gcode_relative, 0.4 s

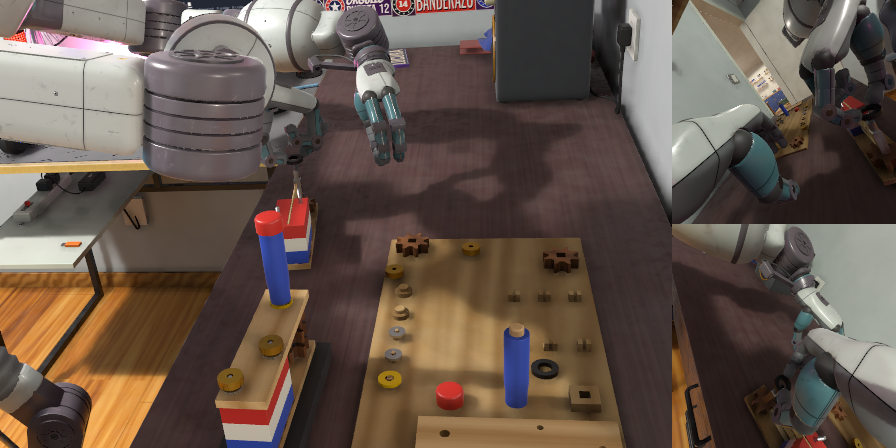R 576 192 107, 4 2 -100, 89 45 4, 12, tips 24 35 133, 26 79 136, 9 55 84. L 725 207 99, 8 -42 -90, -15 89 -43, 60, tips 21 -18 153, 30 -98 154, 6 -99 154. Base. Camera 666 -1069 634, -2 89 -46, 100 -2 -10

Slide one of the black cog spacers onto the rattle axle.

T1 G91 G1 X2.7 Y-4.1 Z-7.9 A-0.1 B-0.7 C-0.2 S9.3
T2 G91 G1 X0.0 Y0.0 Z0.0 A0.0 B0.0 C0.0 S60.2
